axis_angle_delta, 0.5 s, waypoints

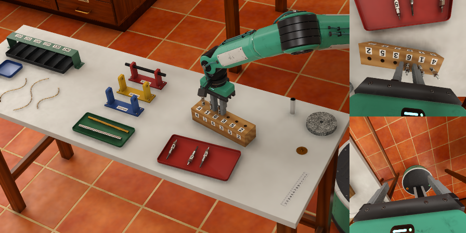R 491 97 267, 0 0 -100, 0 -100 0, 110. L 452 598 73, 0 1 -100, 100 -2 0, 24. Camera -501 1694 1398, 54 -50 -68, -75 -65 -12

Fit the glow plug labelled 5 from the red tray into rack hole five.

left position: -0.9 2.4 6.0; rotation: 0.50 -0.01 0.87 3.5
